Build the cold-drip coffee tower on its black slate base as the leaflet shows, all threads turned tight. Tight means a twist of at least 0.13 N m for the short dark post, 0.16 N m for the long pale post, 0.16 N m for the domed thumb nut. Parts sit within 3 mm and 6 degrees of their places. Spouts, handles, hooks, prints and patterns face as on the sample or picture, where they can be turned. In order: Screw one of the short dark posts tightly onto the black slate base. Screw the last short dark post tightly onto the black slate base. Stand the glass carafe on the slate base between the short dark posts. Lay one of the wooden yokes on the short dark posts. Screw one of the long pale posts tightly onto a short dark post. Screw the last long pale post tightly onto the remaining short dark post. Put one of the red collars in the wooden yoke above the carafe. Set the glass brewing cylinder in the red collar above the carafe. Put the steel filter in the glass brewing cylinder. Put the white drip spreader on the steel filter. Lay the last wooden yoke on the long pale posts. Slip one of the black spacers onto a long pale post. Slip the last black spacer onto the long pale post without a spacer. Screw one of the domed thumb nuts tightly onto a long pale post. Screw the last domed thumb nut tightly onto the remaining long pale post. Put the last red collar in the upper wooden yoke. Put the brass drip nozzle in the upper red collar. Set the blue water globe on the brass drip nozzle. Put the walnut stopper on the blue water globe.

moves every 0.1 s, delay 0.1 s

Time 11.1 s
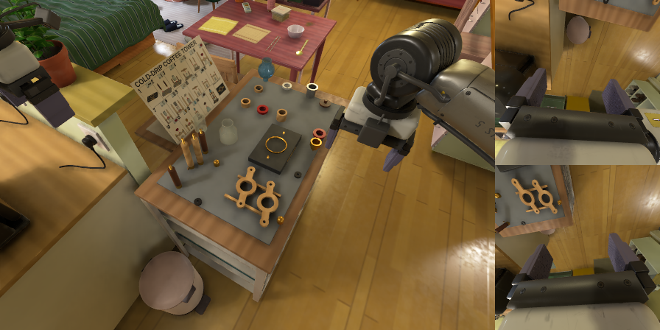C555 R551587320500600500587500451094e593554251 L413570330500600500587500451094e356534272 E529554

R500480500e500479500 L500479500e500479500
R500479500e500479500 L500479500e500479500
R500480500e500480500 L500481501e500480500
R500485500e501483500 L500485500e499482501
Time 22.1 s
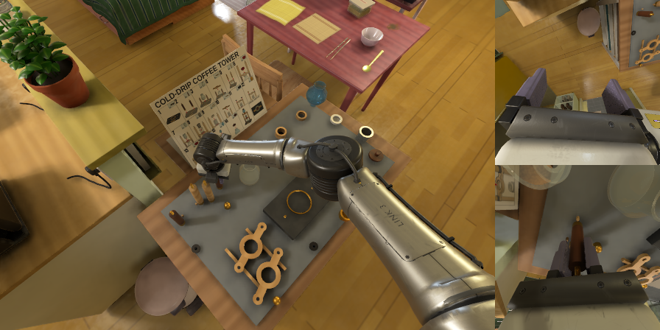C563 R477682333500600500599500485023e545603304 L371565245500600500597500526094e370529164 E485563

R508469496500497500500
R521470490500493500500
R535475484500488500500
R547483478499483500500
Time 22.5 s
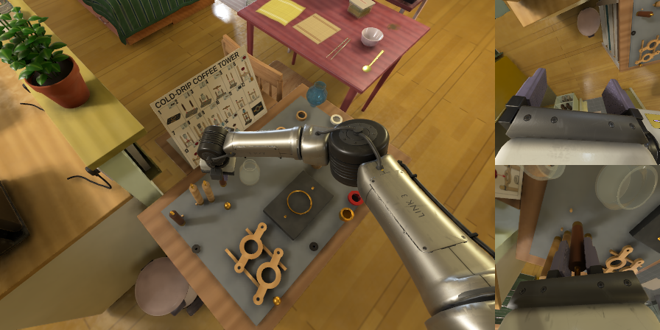C563 R483671330500600501600500492023e554596308 L371565245500600500597500526094e370529164 E485563

R554491475499480499500
R558496476499479499500
R560498480499479500500
R561498489500478500500
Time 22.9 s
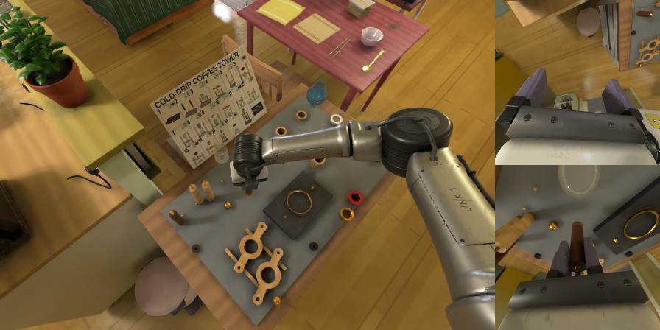C563 R506667321500600500598500521023e578590310 L371565245500600500597500526094e370529164 E485563

R562499496500478500500
R561499505500478500500
R561499511499479499500
R559499517500479499500
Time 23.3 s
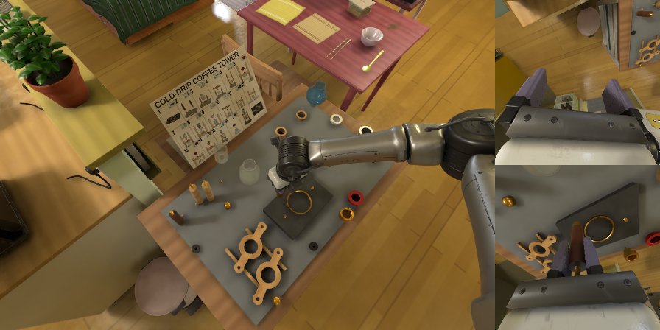C563 R532666320500600500586500551023e602585306 L371565245500600500597500526094e370529164 E485563

R556499519500480500500
R549503518500483500500
R538508514500487500500
R523512509500492500500
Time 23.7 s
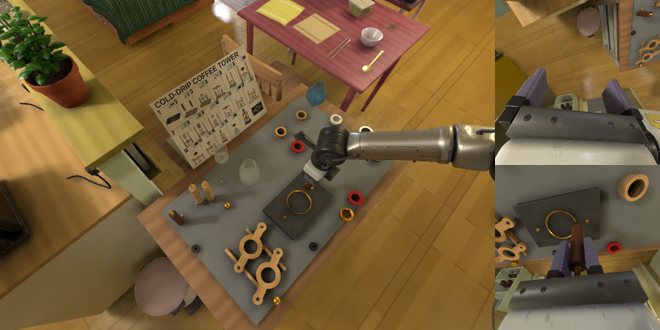C563 R554667328500600500569500572023e618580298 L371565245500600500597500526094e370529164 E485563

R511512504500496500500
R503508501
Re498498502
hold
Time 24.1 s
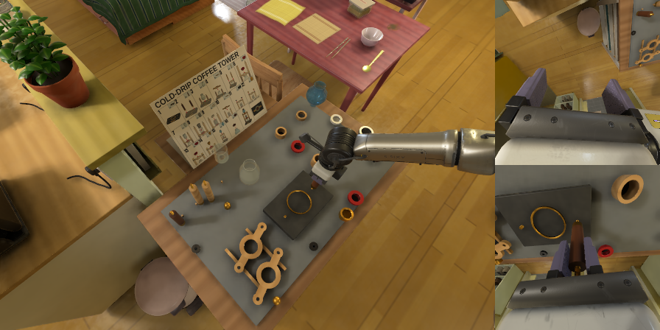C563 R559671329500600500565500576023e620581296 L371565245500600500597500526094e370529164 E485563

hold
hold
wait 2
R500503500
R500507500
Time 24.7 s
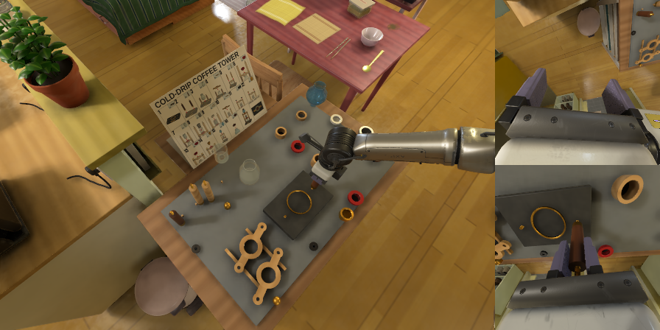C563 R559671329500600500565500576023e620581297 L371565245500600500597500526094e370529164 E485563

R500510500
R500510500
R499509500
R499507501
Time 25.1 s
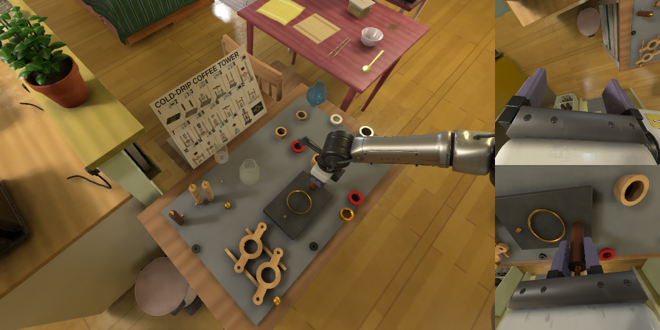C563 R559675329500600500565500576023e618582297 L371565245500600500597500526094e370529164 E485563

R500504501
hold
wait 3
R500501500
R500501500500503500500
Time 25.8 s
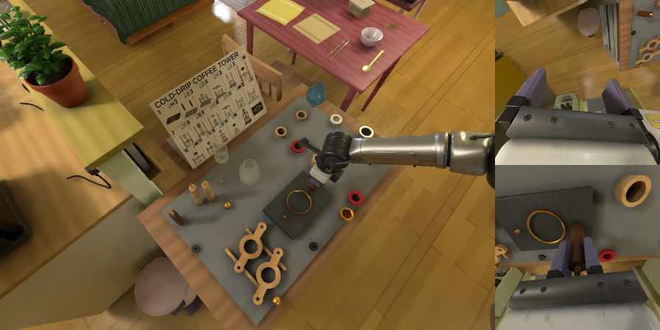C563 R559676329500600500565500576023e618583297 L371565245500600500597500526094e370529164 E485563

R500501500500523500500
R500501500500544500500
R500501500500554500500
R500501500500556500500
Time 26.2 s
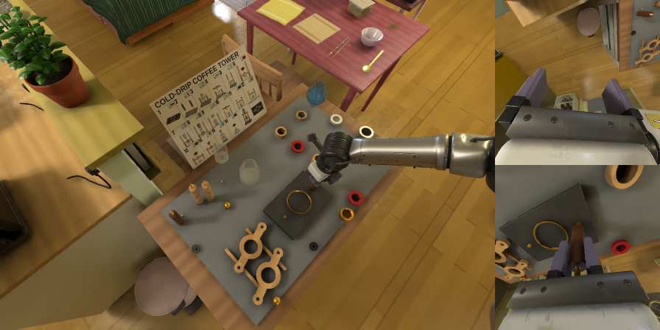C563 R559676329500600500590500543023e618585296 L371565245500600500597500526094e370529164 E485563

R500501500500557500500e501504498
R500501500500557500500
R500501500500557500500
R500501500500556500500
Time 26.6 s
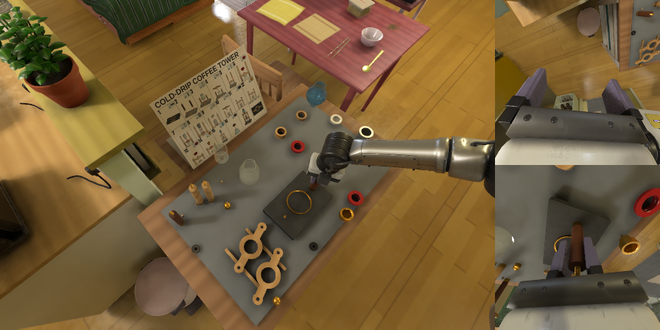C563 R559676329500600500593500462023e619587295 L371565245500600500597500526094e370529164 E485563

R499501500500556500500
R499501500500557500500
R499501500500557500500e501506497
R499501500500556500500
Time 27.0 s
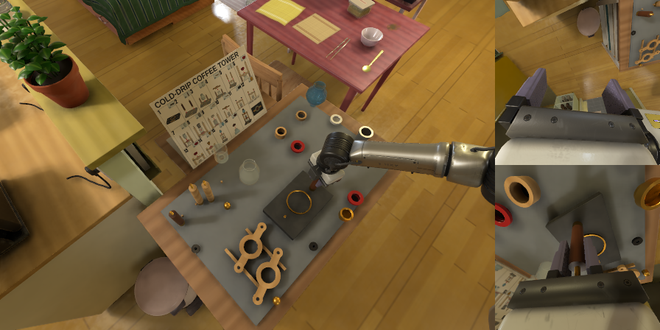C563 R559676329500600500535500406023e620590293 L371565245500600500597500526094e370529164 E485563

R499501501500556500500
R499501501500557500500
R499501501500557500500e501505497
R499501501500556500500
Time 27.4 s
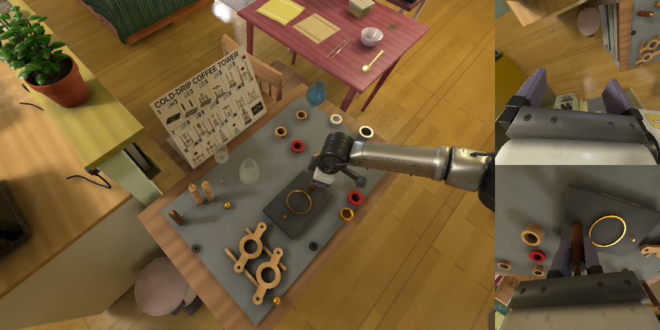C563 R559676329500600500454500411023e621593292 L371565245500600500597500526094e370529164 E485563

R499501501500556500500
R499501501500557500500
R499501501500557500500
R499501501500556500500e500506497
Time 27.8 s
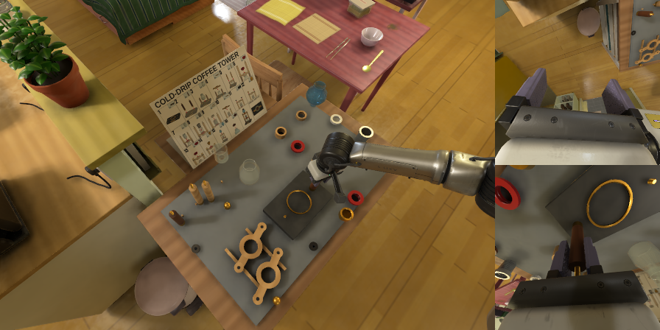C563 R559676329500600500404500473023e622595290 L371565245500600500597500526094e370529164 E485563

R499501501500556500500
R500501501500557500500
R500501501500557500500
R500501501500557500500e500506497
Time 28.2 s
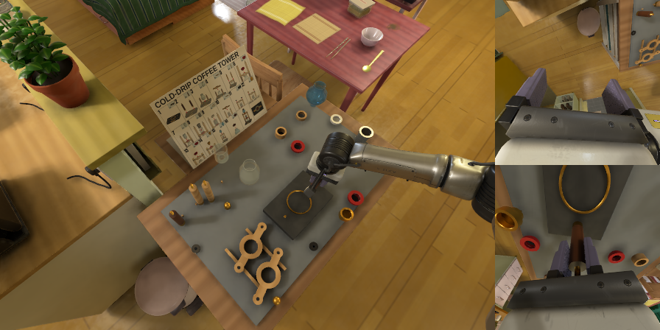C563 R559676329500600500415500553023e622598288 L371565245500600500597500526094e370529164 E485563

R500501501500557500500
R500501501500556500500
R500501501500556500500
R500501501500553500510
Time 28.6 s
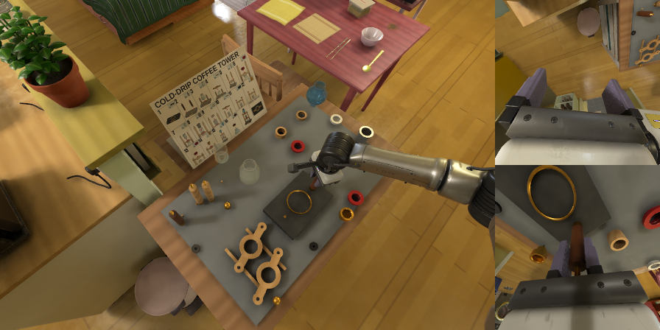C563 R559676329500600500481500598023e622601286 L371565245500600500597500526094e370529164 E485563

R500501501500534500506
R500501501500513500500
hold
R500500500500496500500
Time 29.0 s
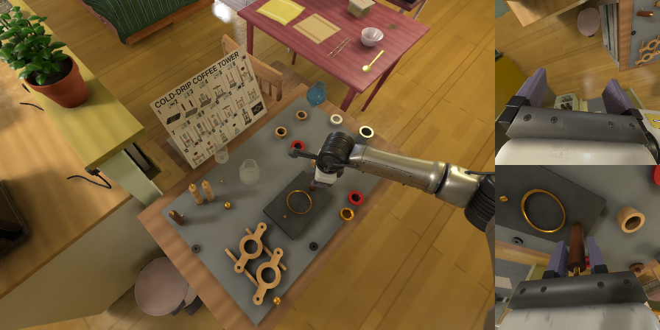C563 R559677329500600500522500598033e622604285 L371565245500600500597500526094e370529164 E485563

R500500499500478500500e500494503
R500499500500458500500
R500499501500448500500
R500500500500447500500
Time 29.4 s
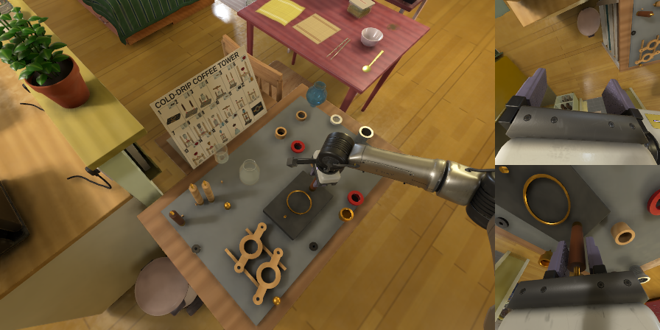C563 R559677329500600500480500598029e622602286 L371566245500600500597500526094e370529164 E485563

R500500499500447500500
R500500500500446500500e500491505
R500500500500446500500
R501500500500446500500
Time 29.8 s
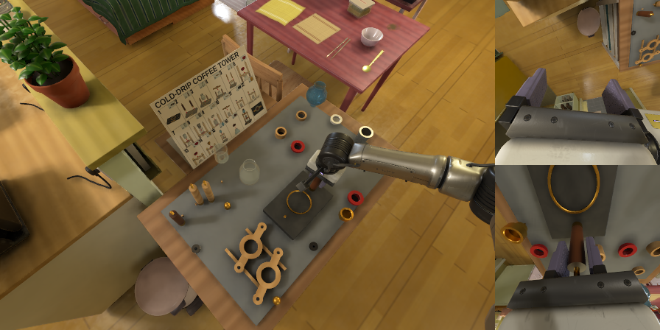C563 R559677329500600500416500555029e622599288 L371566245500600500597500526094e370529164 E485563

R500500499500447500500
R500500500500447500500
R500500501500446500500e498492506
R500500500500446500500
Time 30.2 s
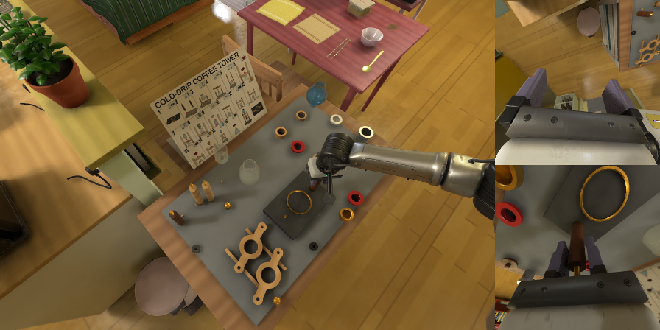C563 R559677329500600500402500479029e622597289 L371566245500600500597500526094e370529164 E485563

R500499501500446500500
R500500499499446500500
R500500500499446500500
R500500500500447500500
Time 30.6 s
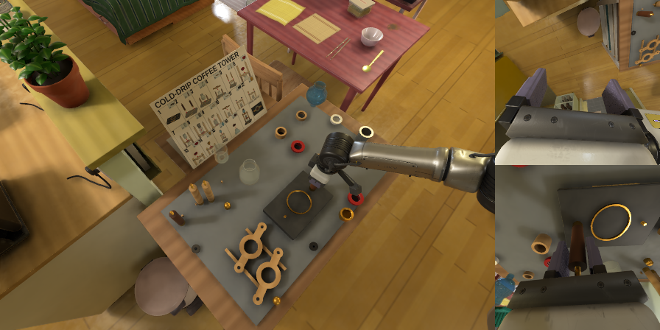C563 R559677329500600500447500415029e621594291 L371565245500600500597500526094e370529164 E485563

R500500500500447500500e498492505
R500500500500446500500
R499500501500446501500
R500500500500447500500
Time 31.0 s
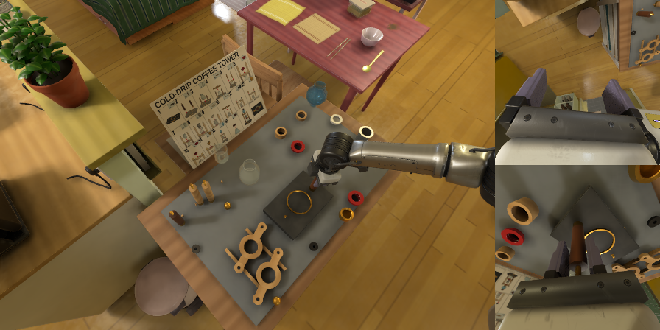C563 R559676329500600500523500403029e620591293 L371565245500600500597500526094e370529164 E485563

R500500500500447500500
R500500500500446500500e497492505
R500500500500446500500
R500500500500446500500
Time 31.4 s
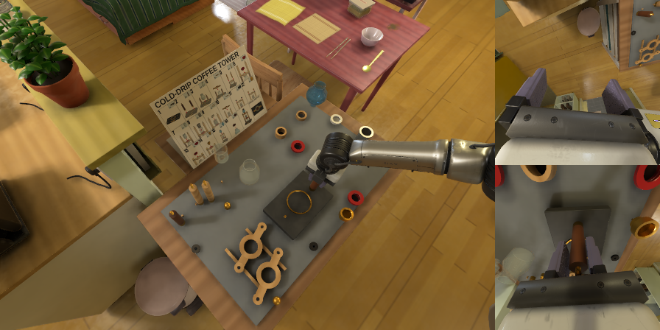C563 R559677329500600500585500448029e620588294 L371565245500600500597500526094e370529164 E485563

R500500500500446500500
R500500500500447500500
R500500500500447500500
R500500499500446500500e496492505
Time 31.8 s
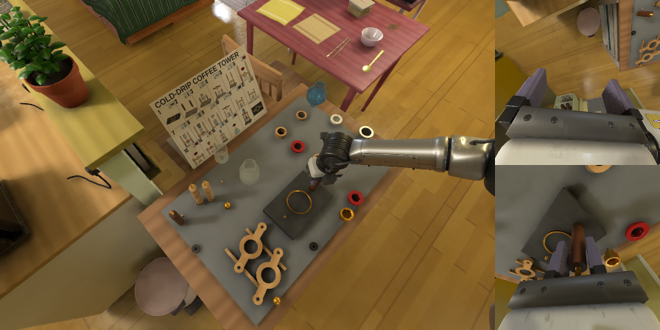C563 R559676329500600500597500524029e619586296 L371565245500600500597500526094e370529164 E485563

R500499500500446500500
R500499501500450500500
R500501500500468500500
hold
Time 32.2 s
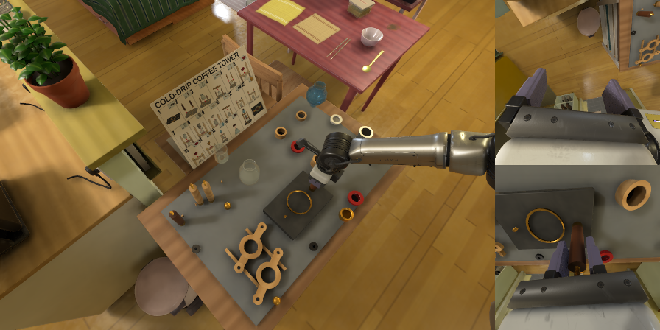C563 R559677329500600500556500583029e618583297 L371566245500600500597500526094e370529164 E485563

hold
R500500500500500499488
hold
hold
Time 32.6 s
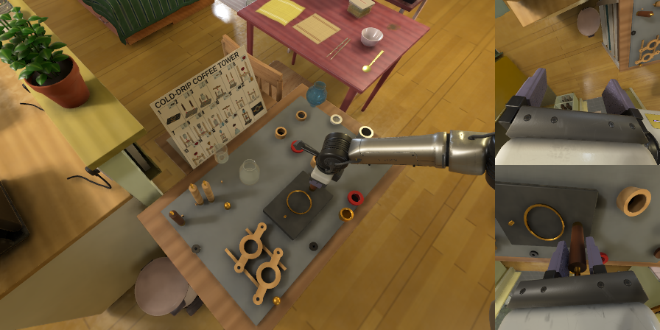C563 R559677329500600500552500586029e617583298 L371566245500600500597500526094e370529164 E485563

hold
hold
hold
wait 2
R500500500500522500500
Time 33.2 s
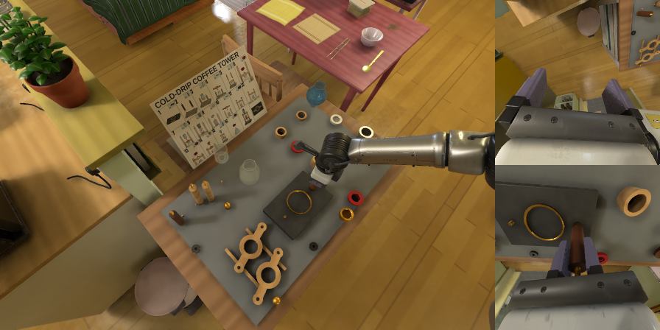C563 R559677329500600500552500585023e617583298 L371566245500600500597500526094e370529164 E485563

R500500500500544500500
R500500500500554501500
R500500500500554500500
R500500500500554500500e502503498
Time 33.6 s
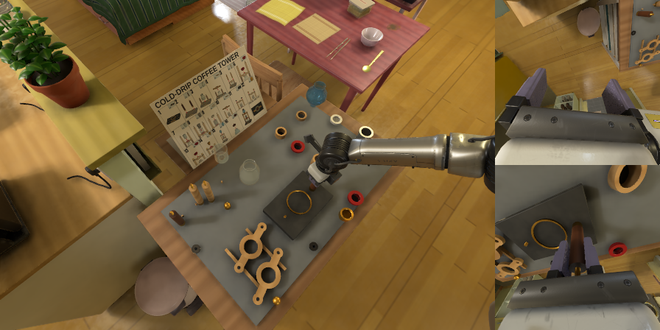C563 R559677329500600500587500549023e618585296 L371565245500600500597500526094e370529164 E485563

R500500500500553500500
R500500500500553500500
R500500500500554500500
R499500500500554500500
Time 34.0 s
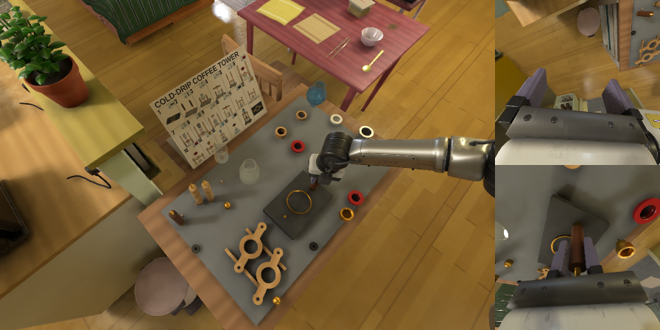C563 R559676329500600500596500472023e619587295 L371565245500600500597500526094e370529164 E485563

R499500500500554500500
R499500500500553500500
R499500500500554500500e501503498
R499500500500554500500
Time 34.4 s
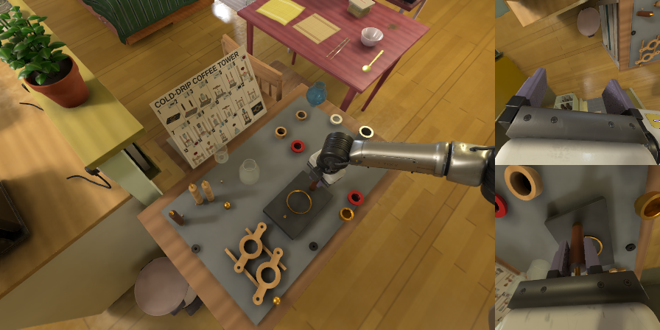C563 R559677329500600500548500412023e620590293 L371565245500600500597500526094e370529164 E485563

R499500500500554500500
R499500501500554500500
R499500501500553500500
R499500501500553500500
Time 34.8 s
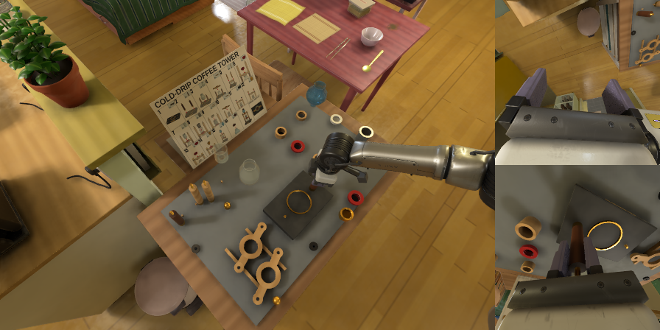C563 R559677329500600500470500404023e621592292 L371565245500600500597500526094e370529164 E485563

R499500501500554500500e500505498
R499500501500554500500
R499500501500554500500
R499500502500554500500
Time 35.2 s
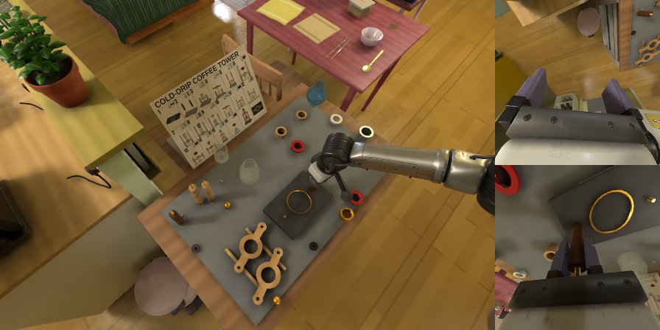C563 R559677329500600500411500454023e622595290 L371565245500600500597500526094e370529164 E485563

R499500502500554500500
R499500502500554500500e500505497
R500500502500554500500
R500500502500553500500
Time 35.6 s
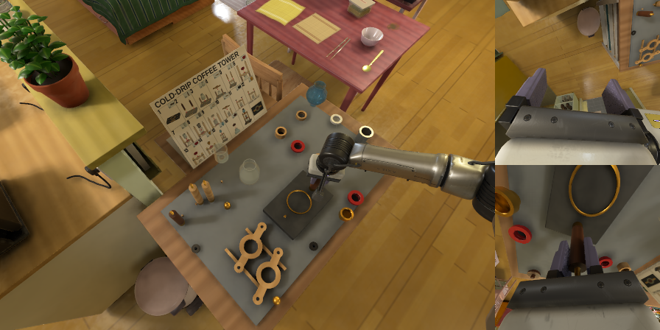C563 R559677329500600500405500531023e622598289 L371565245500600500597500526094e370529164 E485563

R500500501500554500500
R500500501500554500500
R500500501500554500500e500505497
R500500501500554500500
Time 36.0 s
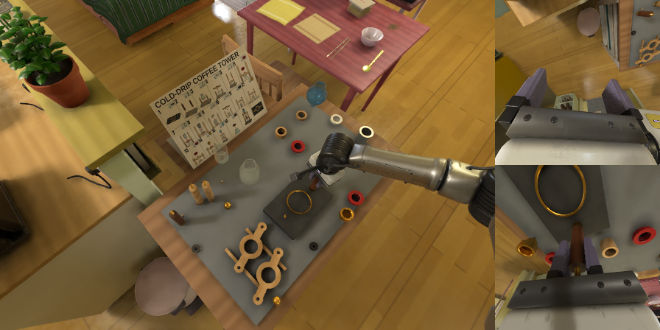C563 R559677329500600500455500589023e622601286 L371565245500600500597500526094e370529164 E485563

R500500501500550500510
R501500501500531500506
R501500500500512500500
hold
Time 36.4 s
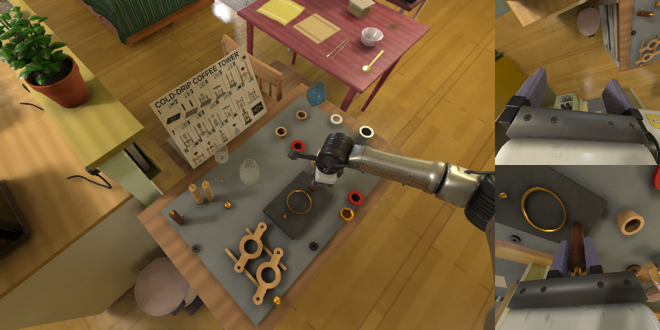C563 R559677329500600500520500598023e622604285 L371565245500600500597500526094e370529164 E485563

R500500500
hold
R500500500500496500500
R500500500500478500500
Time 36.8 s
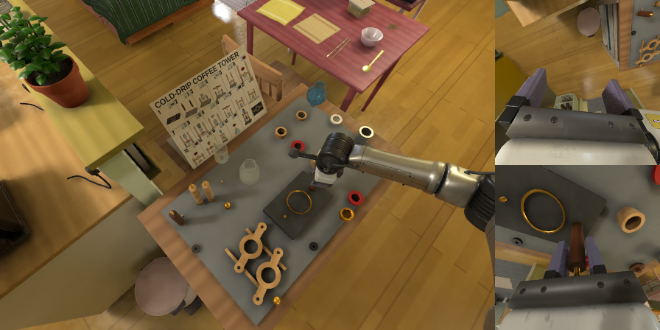C563 R559677329500600500522500598029e622604285 L371565245500600500597500526094e370529164 E485563

R500500500500458500500
R500499500500448500500e500490506
R500500500500446500500
R500500500500446500500
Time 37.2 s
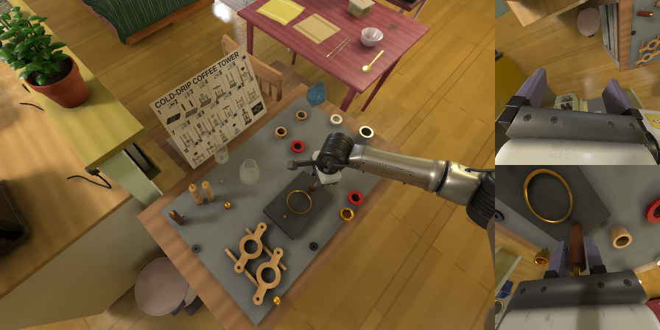C563 R559677329500600500471500596029e622602286 L371565245500600500597500526094e370529164 E485563

R500500500500447500500
R500500500500447500500
R500500500500446500500
R500500500500446500500e499491506
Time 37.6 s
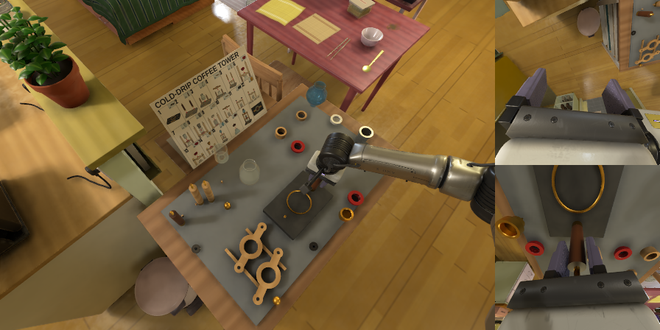C563 R559677329500600500412500547029e622599288 L371565245500600500597500526094e370529164 E485563

R500500500500446500500
R500499500500446500500
R500500500499446500500
R500500500499447500500
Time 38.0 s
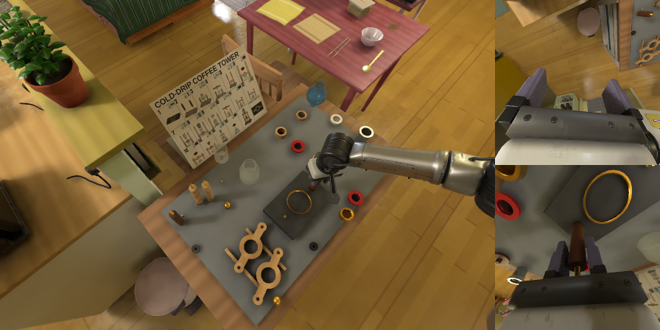C563 R559677329500600500405500469029e621595290 L371565245500600500597500526094e370529164 E485563

R499500500500447500500
R500500500500446500500e498492505
R500500500500446500500
R500499501500447500500
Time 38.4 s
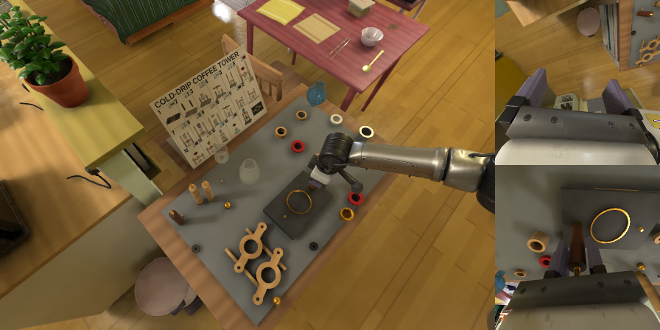C563 R559677329500600500455500411029e621593292 L371565245500600500597500526094e370529164 E485563

R500500499500446500500
R500500500500446500500
R500500500500446500500e497492505
R500500500500446500500
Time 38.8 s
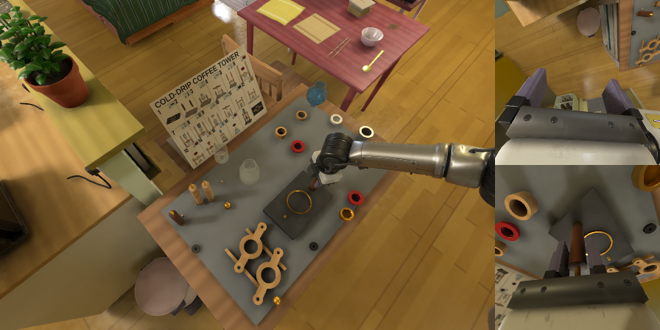C563 R559677329500600500532500405029e620591293 L371565245500600500597500526094e370529164 E485563

R500500500500447500500
R500500500499447500500
R500500500499446500500
R500500500500446500500
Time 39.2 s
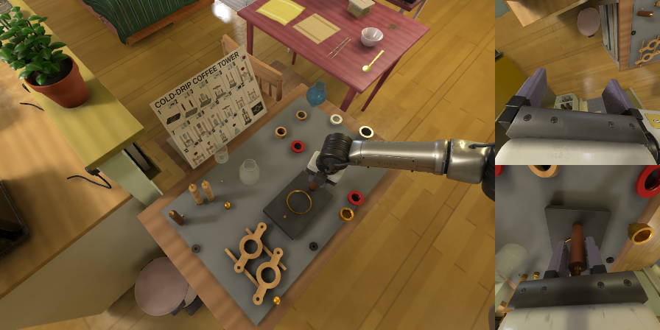C563 R559677329500600500590500456029e619588295 L371565245500600500597500526094e370529164 E485563

R500500500500447500500e497492505
R500499501500447500500
R500500501500446500500
R500501499500446500500
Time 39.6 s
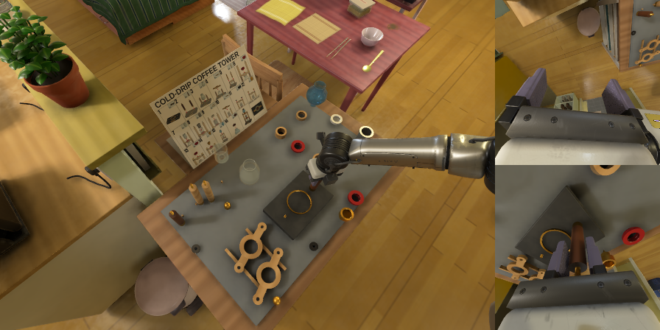C563 R559676330500600500594500533029e618585297 L371565246500600500597500526094e370529164 E485563

R500500500500450500500
R500499500500468500500
hold
hold
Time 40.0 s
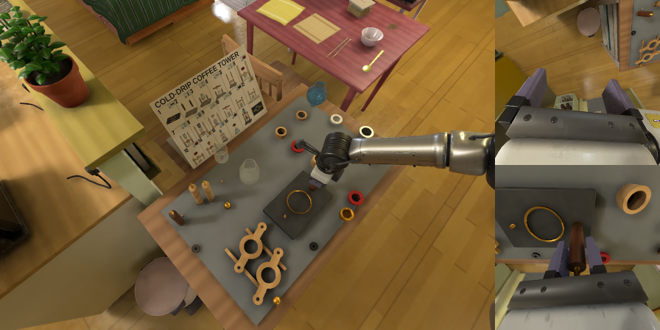C563 R559676329500600500554500584029e618583297 L371565245500600500597500526094e370529164 E485563

R500500500500500500488
hold
hold
hold
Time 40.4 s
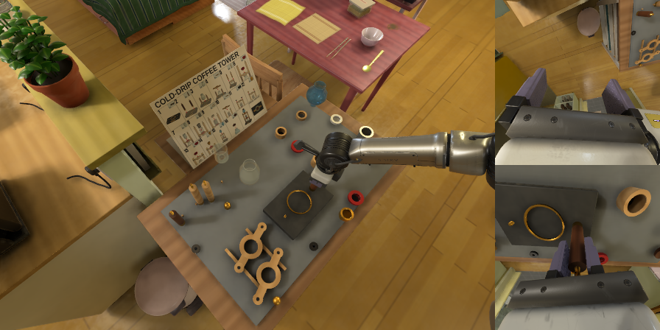C563 R559676329500600500552500585024e617583297 L371565245500600500597500526094e370529164 E485563

hold
hold
R500501500500522500500
R500501500500544500500e500503499
R500501500500553500500
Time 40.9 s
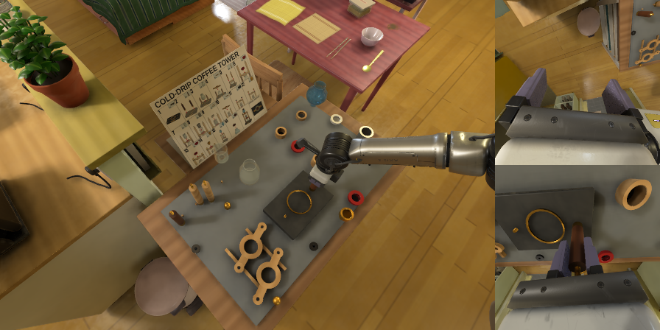C563 R559676329500600500569500572023e618584297 L371565245500600500597500526094e370529164 E485563

R500501500500554500500
R500501500500553500500
R500501500500553500500
R500501500500554500500
